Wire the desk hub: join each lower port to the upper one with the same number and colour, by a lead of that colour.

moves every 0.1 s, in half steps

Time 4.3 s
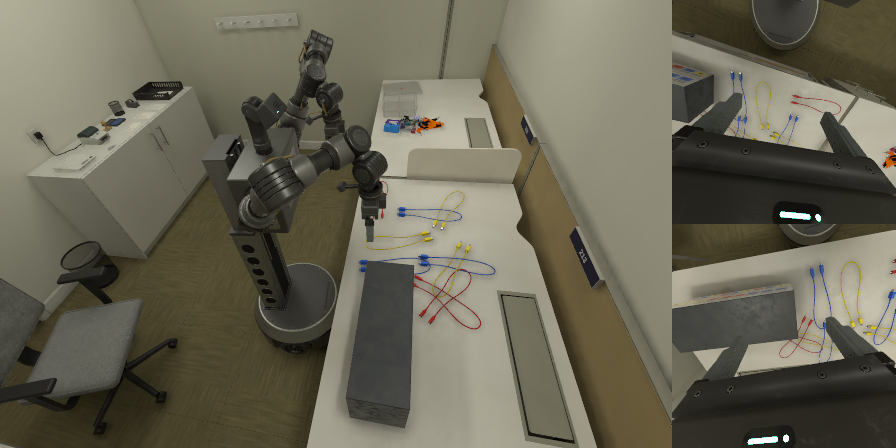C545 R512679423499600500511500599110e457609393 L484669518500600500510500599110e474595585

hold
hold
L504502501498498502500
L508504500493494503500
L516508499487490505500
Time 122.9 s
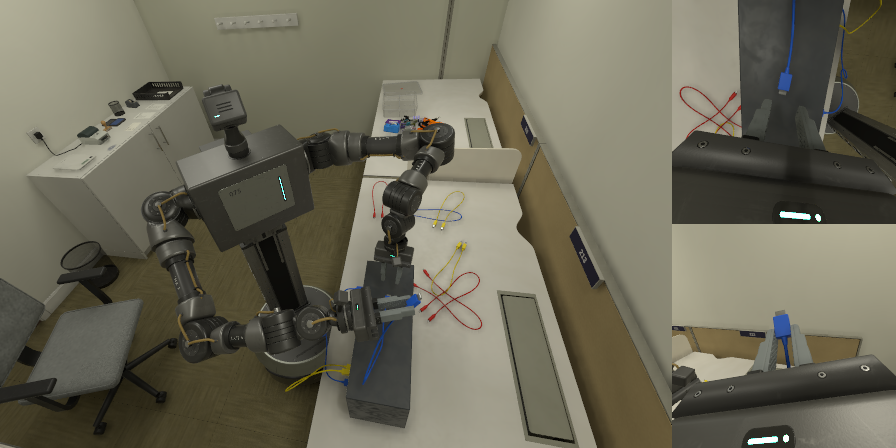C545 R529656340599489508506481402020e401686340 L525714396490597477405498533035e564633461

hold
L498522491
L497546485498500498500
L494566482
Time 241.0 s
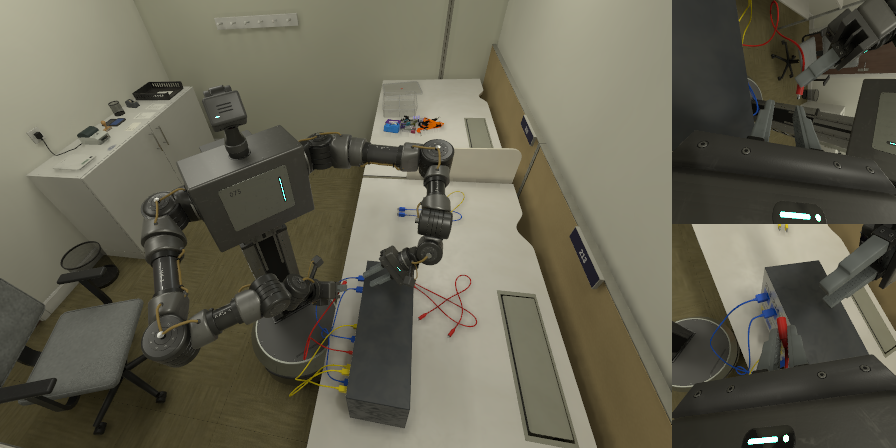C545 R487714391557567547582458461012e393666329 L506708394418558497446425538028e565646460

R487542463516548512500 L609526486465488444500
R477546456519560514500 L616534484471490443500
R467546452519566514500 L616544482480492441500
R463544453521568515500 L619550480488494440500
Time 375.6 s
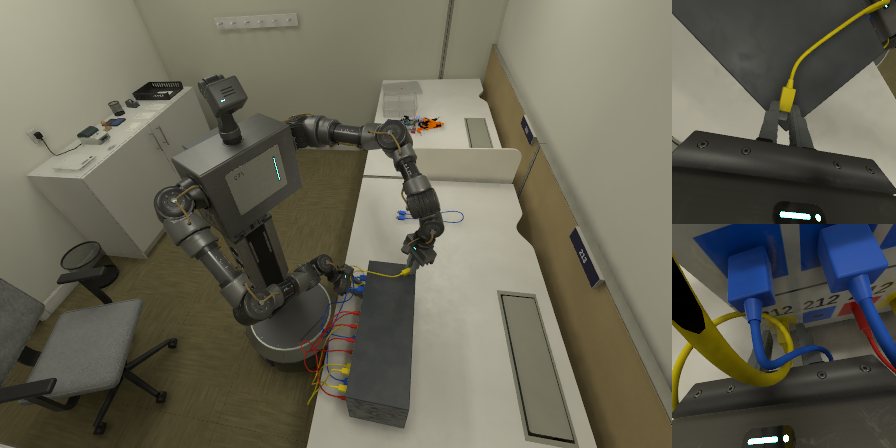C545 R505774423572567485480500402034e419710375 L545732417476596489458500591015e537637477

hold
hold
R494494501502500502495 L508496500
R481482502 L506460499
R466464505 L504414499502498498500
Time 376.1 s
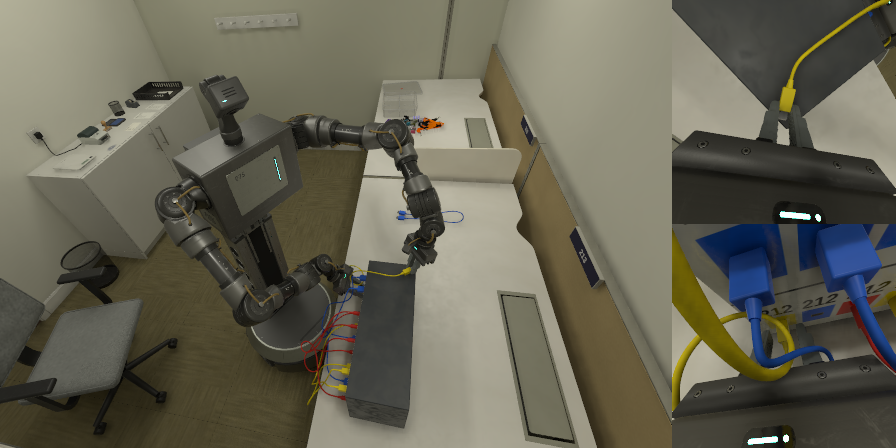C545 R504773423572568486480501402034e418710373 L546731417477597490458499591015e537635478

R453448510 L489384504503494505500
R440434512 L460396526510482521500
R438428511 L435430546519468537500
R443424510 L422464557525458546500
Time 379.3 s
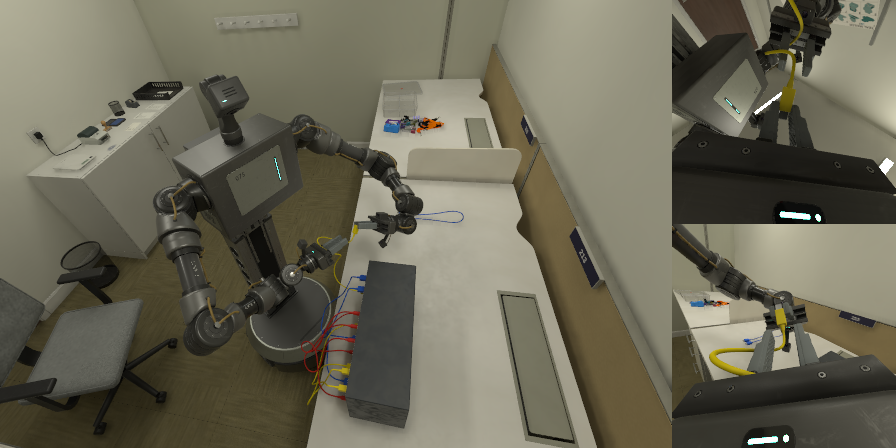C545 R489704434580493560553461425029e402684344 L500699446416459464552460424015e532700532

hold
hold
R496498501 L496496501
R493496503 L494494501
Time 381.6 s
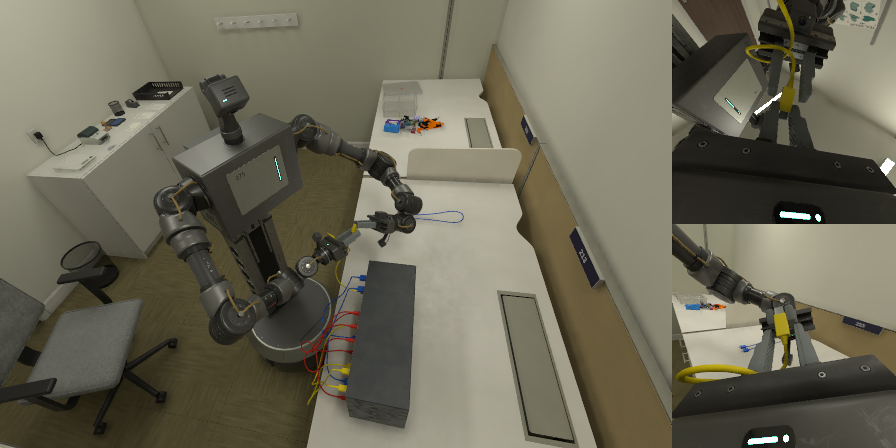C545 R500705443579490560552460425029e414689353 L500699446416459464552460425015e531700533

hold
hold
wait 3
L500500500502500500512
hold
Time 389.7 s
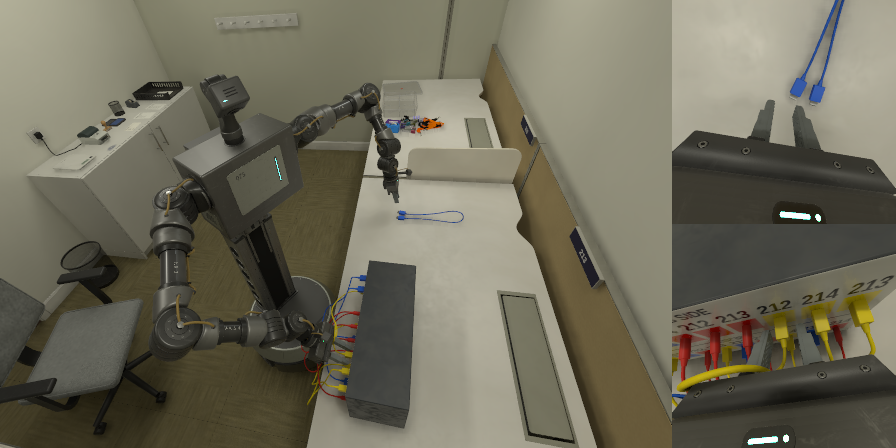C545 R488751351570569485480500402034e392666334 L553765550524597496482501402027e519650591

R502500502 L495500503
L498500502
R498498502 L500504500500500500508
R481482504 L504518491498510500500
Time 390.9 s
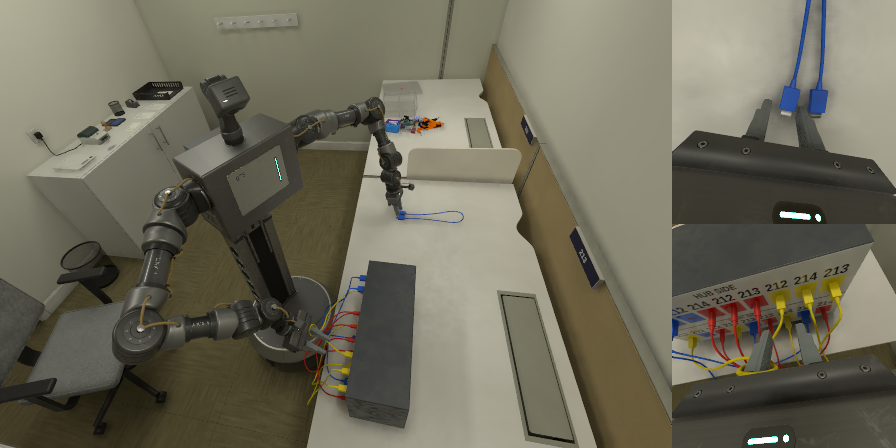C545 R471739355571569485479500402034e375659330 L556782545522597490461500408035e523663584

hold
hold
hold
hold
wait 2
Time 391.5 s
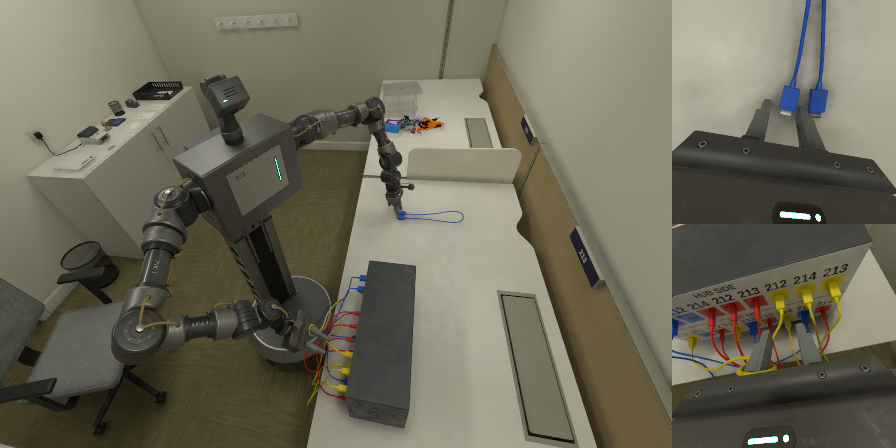C545 R471739355571569485479500402034e375659330 L556781545522597490461500408035e523663584

R495496503502498502500 L498500502
R493492505503498507500
R491490506502498509500
R488488508504498509500e511470498
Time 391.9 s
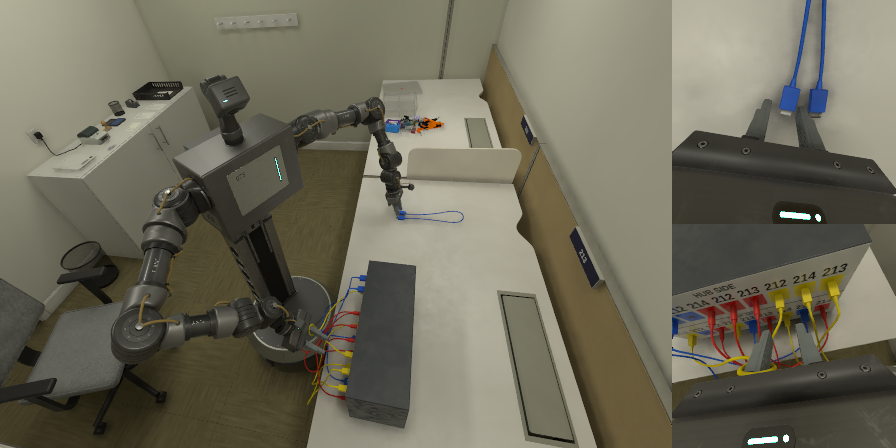C545 R470738355568572485479499402034e376657330 L556782545522597490461500408035e523663585

R486488507504498509500e511468498
R486486509504498509500
R497502505500500500500
hold
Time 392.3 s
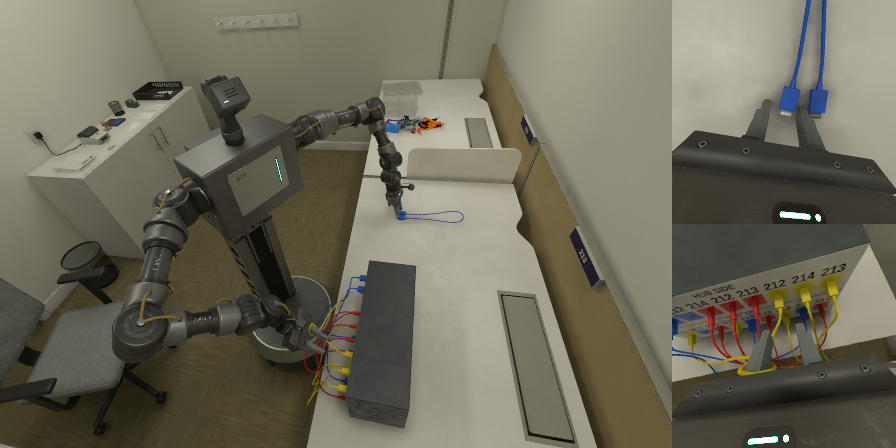C545 R470737355566573485479499402034e379654330 L556782545522597491461500408035e523663585

hold
hold
hold
hold
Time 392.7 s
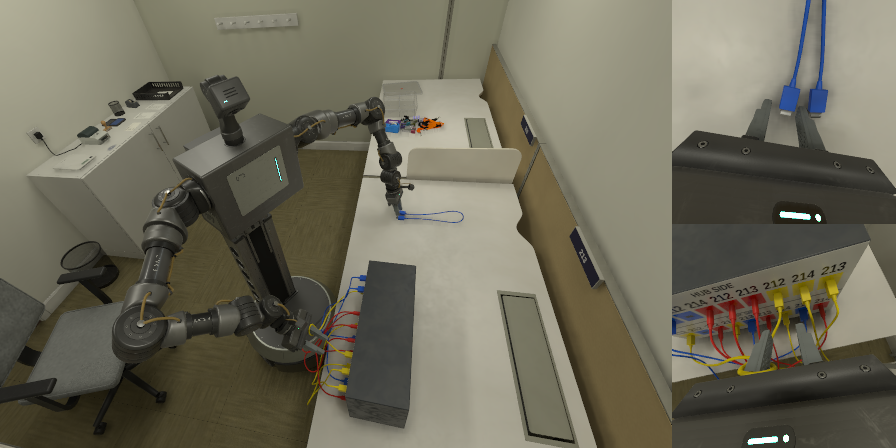C545 R470738355567573484478499402034e378655330 L556782545522597490461500408035e523663585

R502504498499502504500
R512510490495506505500
R514514481488512508500
R512512472481518510500
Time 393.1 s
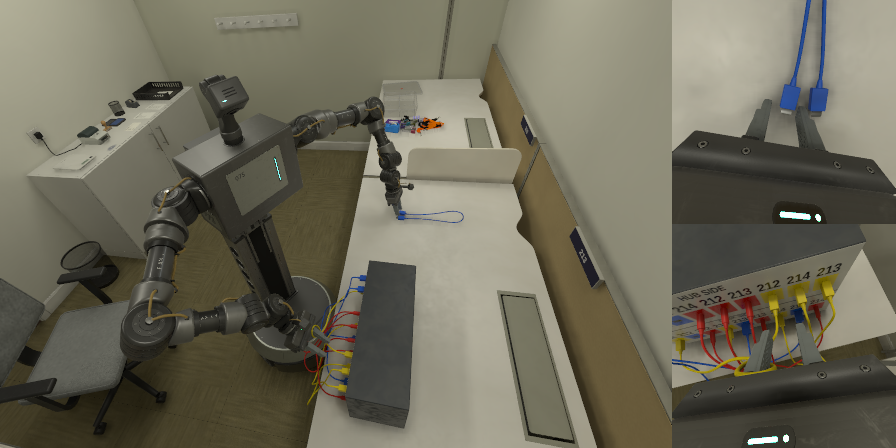C545 R472739352563574477473493404034e383655330 L556781545523597490461500408035e523663585

R498510469476526515500
R489504467472530519500
R484498470474528519500
R487494475476524515500
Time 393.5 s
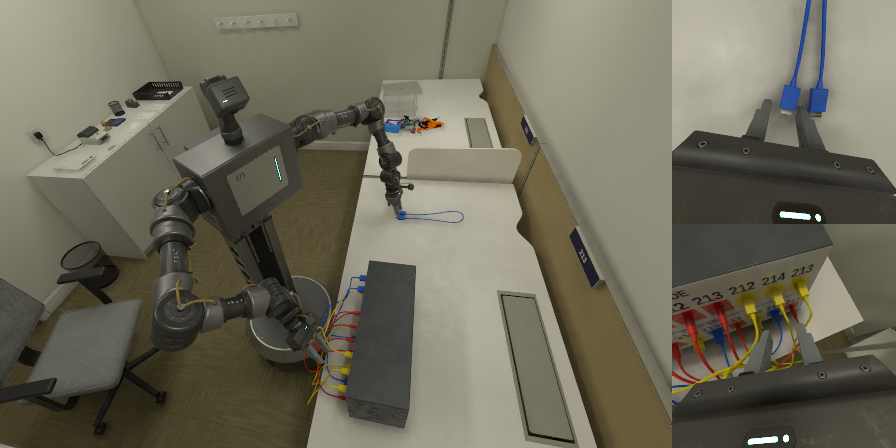C545 R470740347549575455459474412034e399652334 L556782545523597490461500408035e523663585

R491496484
R496498491
hold
hold
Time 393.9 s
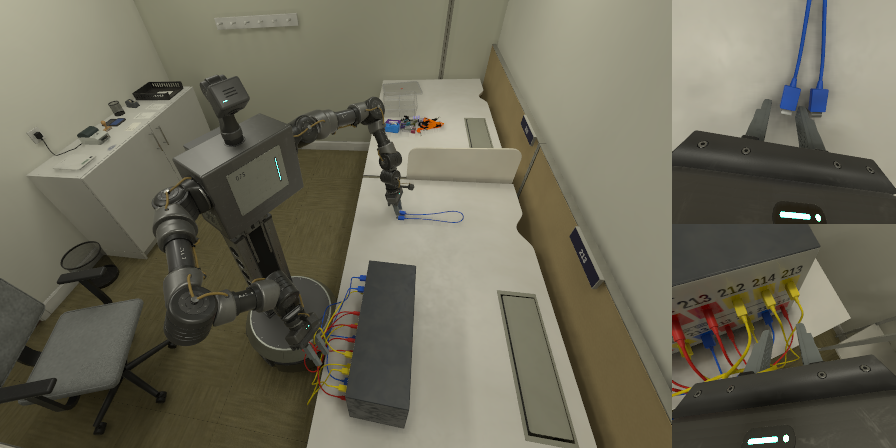C545 R469740345545574450456469415034e406652337 L556781545523597490461500408035e523663585

hold
R500500500502502502500
R495502503506504511500
R491502504514506521500
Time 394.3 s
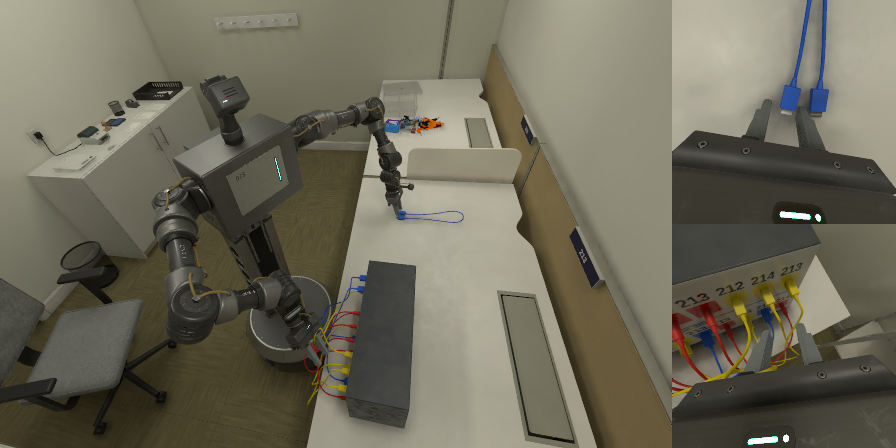C545 R469740346541577451456469415034e408651338 L556782545523597490461500408035e523663585

R484502507522510533500
R479502510529512539500
R479500514532512540500
R481498514535510538500
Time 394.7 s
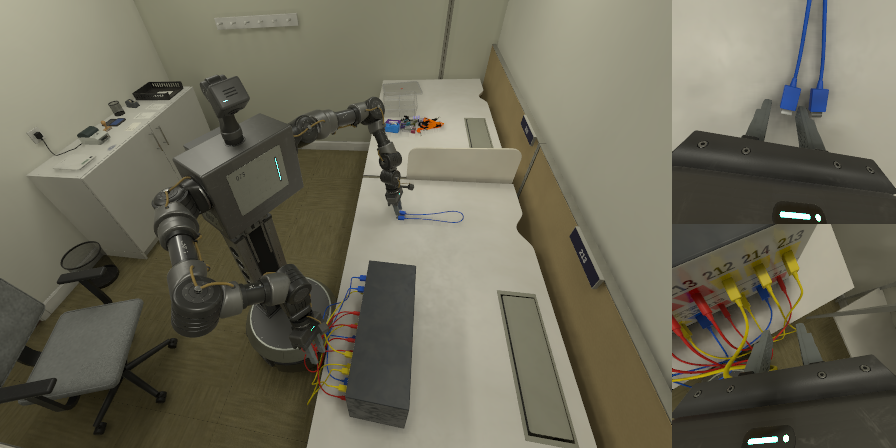C545 R465740348518592465457475413034e411646339 L556782545522597490461500408035e523663585

R485496515537506528500
R490492516539502518500
R495492515539500508500
R499490514538498506500
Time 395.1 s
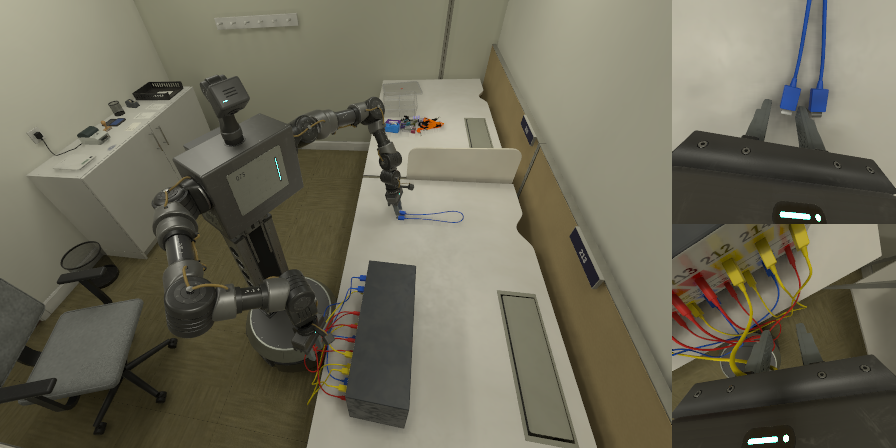C545 R464739350506599486457490410034e409645338 L556782545522597490461500408035e523663585

R499490516538498504500
R501488516538498502500
R499488514537498500500
R499488512533498499500
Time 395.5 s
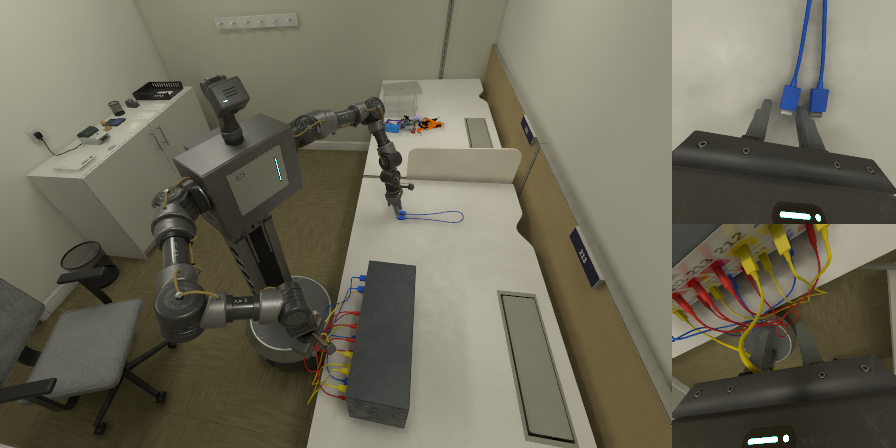C545 R464737354505599510458511410034e405646336 L556782545522597490461500408035e523663585

R498492510524498501500
hold
hold
hold
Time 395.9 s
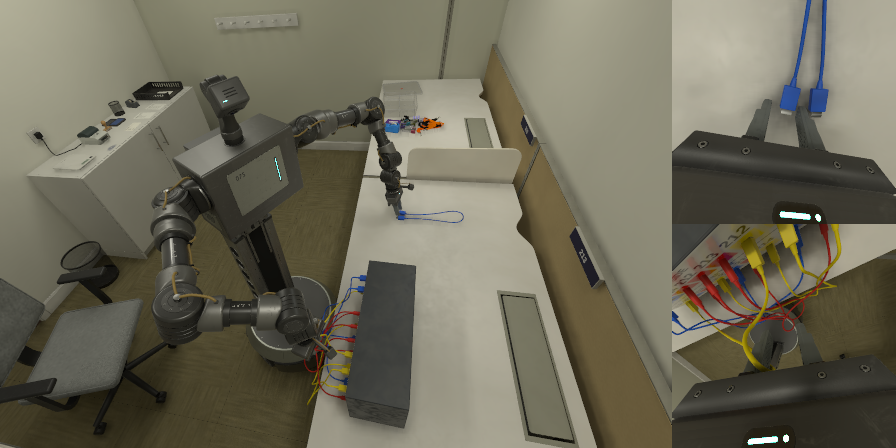C545 R464736355504598521459521411034e404647336 L556782545522597490461500408035e523663585

R500498500
R502494502
R503490503
R505488505
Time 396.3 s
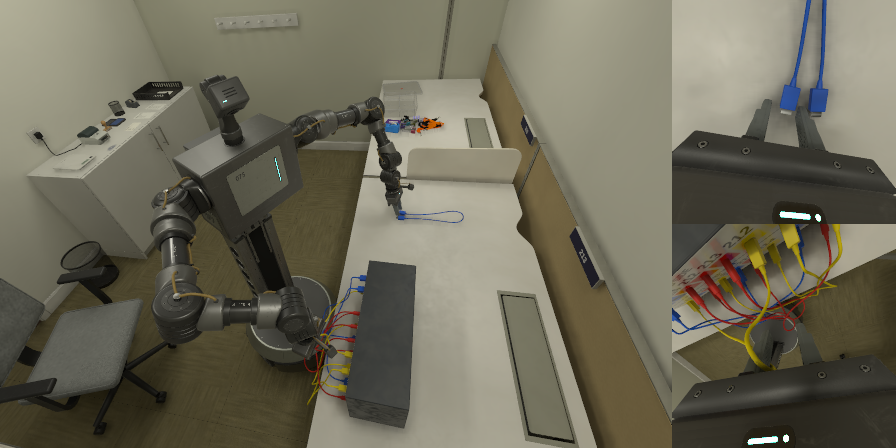C545 R464735355504598521459521411034e404646336 L556781545523597490461500408035e523663585

R505488505
R505488505
R503488503
R503488503
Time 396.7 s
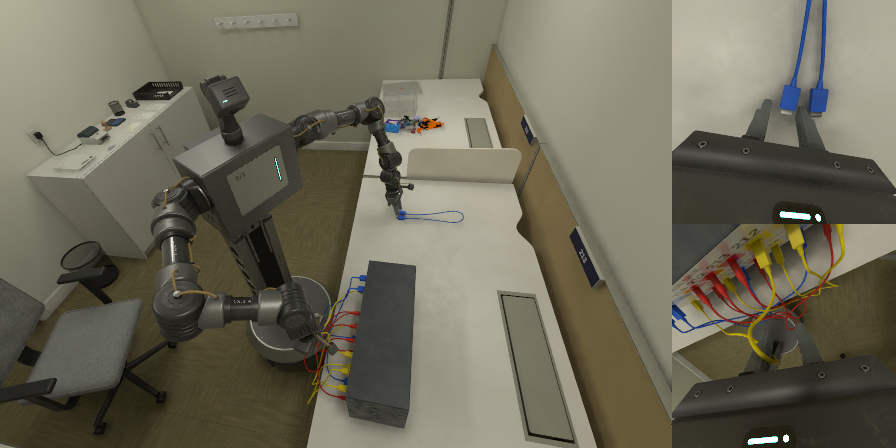C545 R465733356504598521459521411034e405645336 L556782545523597490461500408035e523663585

R503486503
R503486503
R503488503
R501488504
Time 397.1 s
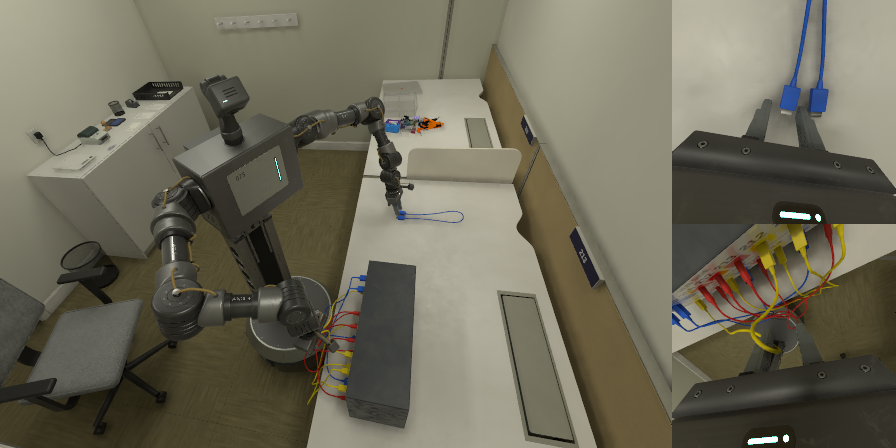C545 R466730357504598521459521411034e405643336 L556782545523597490461500408035e523663585

R501488504
R502486502
R502486500
R502486500
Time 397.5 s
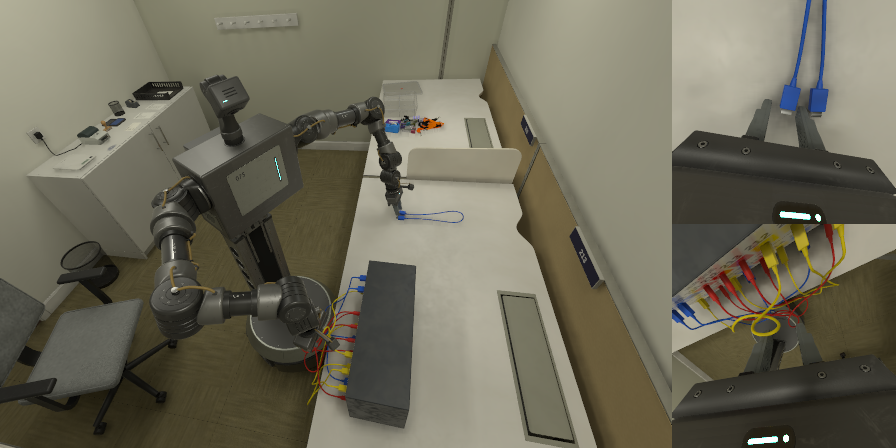C545 R466728357504598521459521411034e405642337 L556781545523597490461500408035e523663585

R500488502
R500488502
R500488500
R500486500
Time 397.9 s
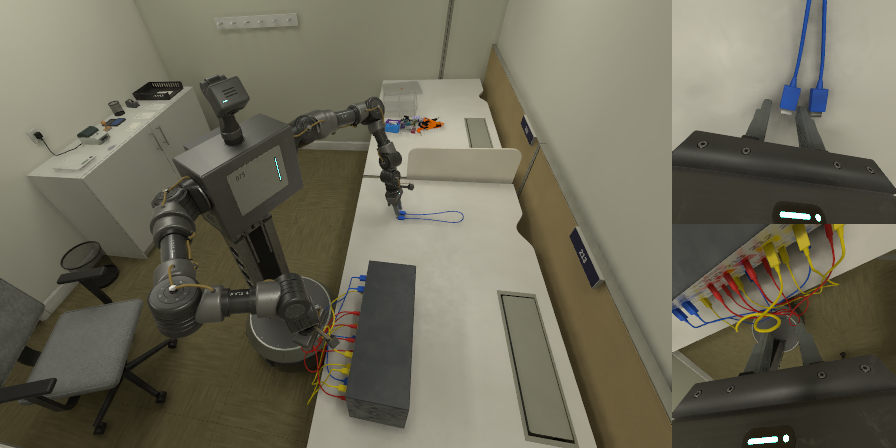C545 R466726357504598521459521411034e405641337 L556781545523597490461500408035e523663585

R500486500
R500486500
R500488500
R500488500
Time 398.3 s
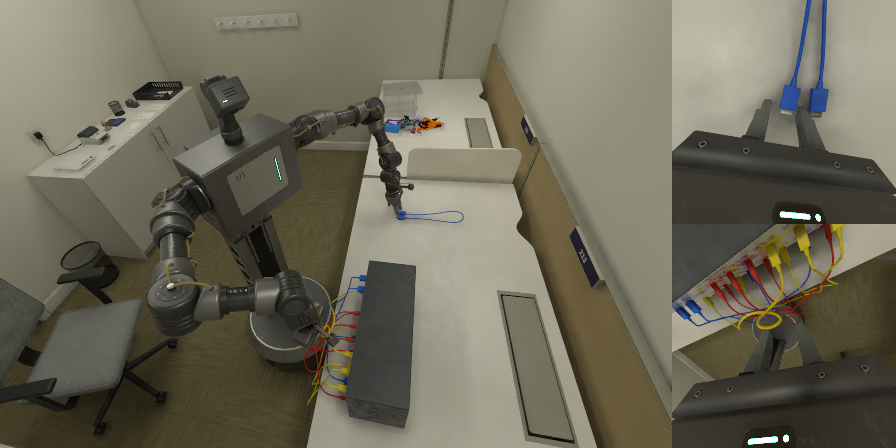C545 R466723357504598521459521411034e405639337 L556781545523597490461500408035e523663585

R498488500e496484499
R498486500e500480502
R500486500e500478502
R500486500e500482502
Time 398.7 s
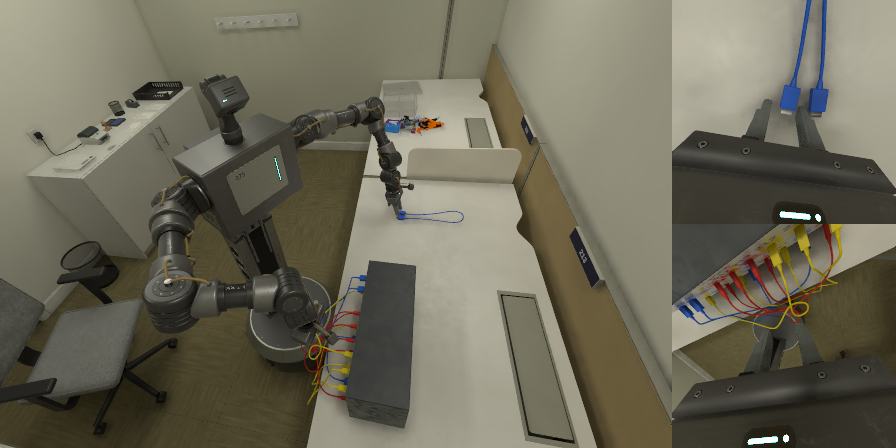C545 R466720357504598521459521411034e405636337 L556781545523597490461500408035e523663584

R500488500e500484502
R500488500e500484502
R500486500e500486502
R498486500e500488502
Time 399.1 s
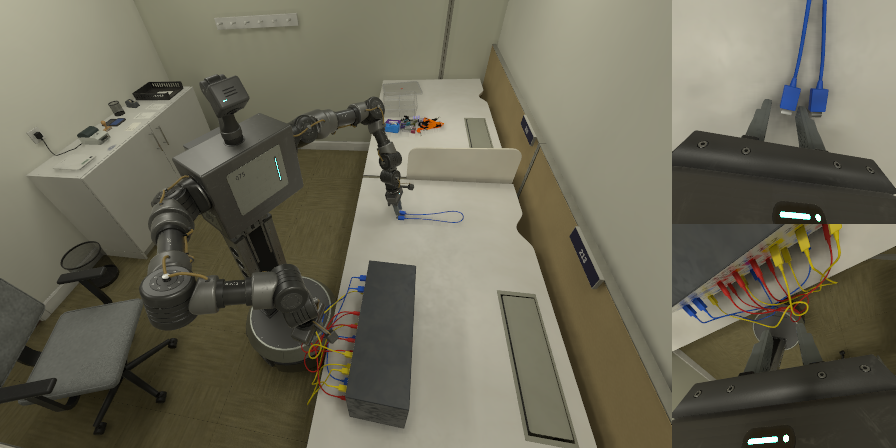C545 R466718357504598521459521411034e405633337 L556781545523597490461500408035e523663584

R498486500
R498488500
R500488500
R500488500
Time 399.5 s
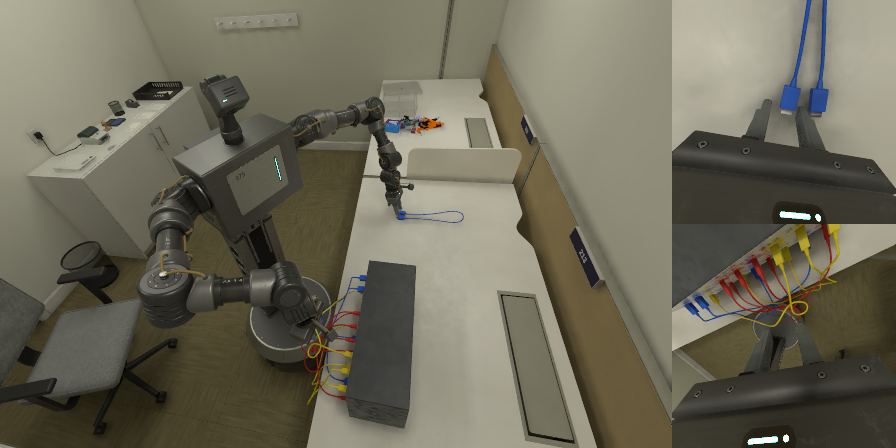C545 R466716357504598521459521411034e404631337 L556781545523597490461500408035e523663584

hold
R500496500
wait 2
L500500500500500500465
hold
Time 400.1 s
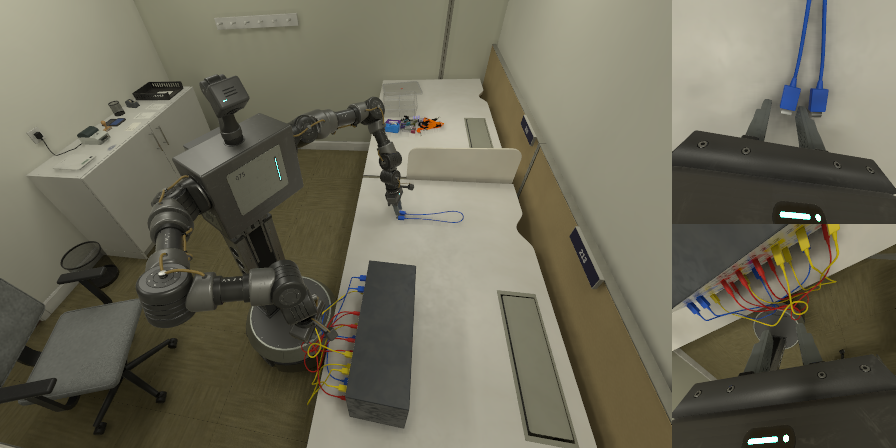C545 R466715357504598521459521411034e404631338 L556781545523597490461500408035e523663584

hold
hold
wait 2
L498494500
L498476502498504498500
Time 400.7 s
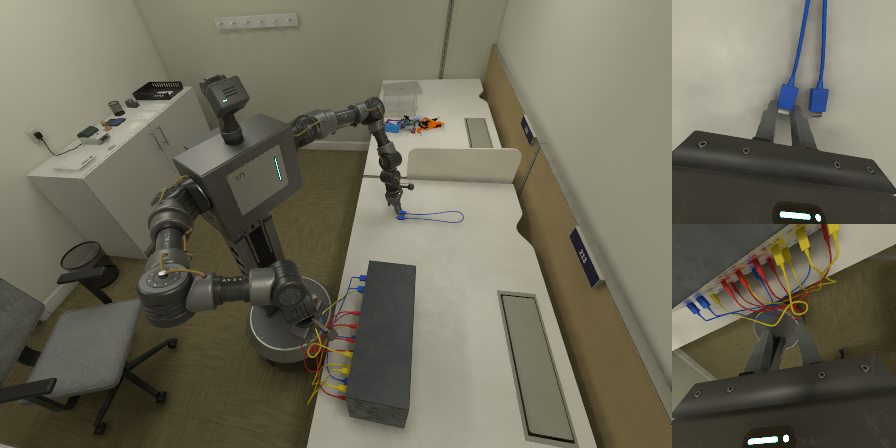C545 R466715357504598521459521411034e404631338 L556781545522597490461500408020e523662585

L496454501495504495500
L488424498487496495500
L480402488478486497500
L476382480468480497500
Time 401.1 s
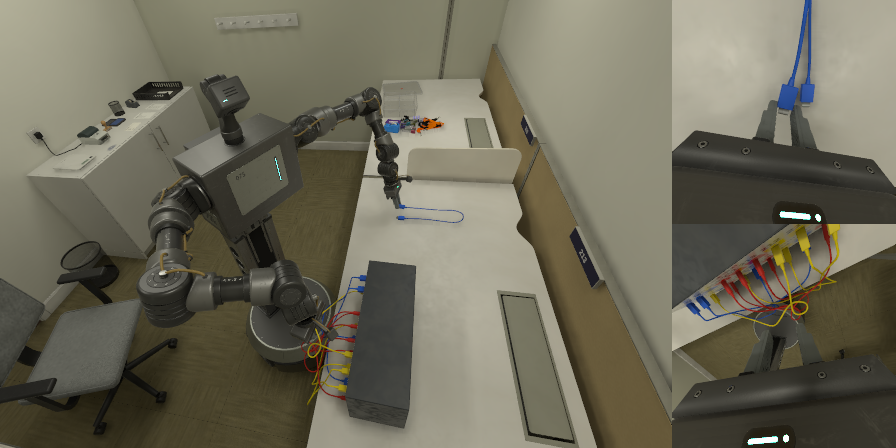C545 R466715357504598521459521411034e404631338 L554769544525595484463494407020e519652590

L474372476459478500500
L474364476454478503500
L474358476452478506500e426398540
L474352476450480512500
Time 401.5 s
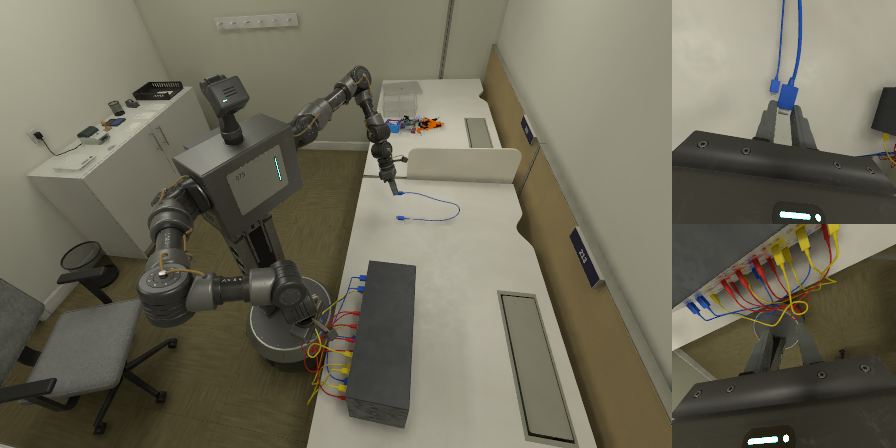C545 R466715357504598521459521411034e404631338 L549747540528589465475472407020e508632598

L476346479448482515500
L477340481448484524500
L479332481447484530500
L479328483447486536500
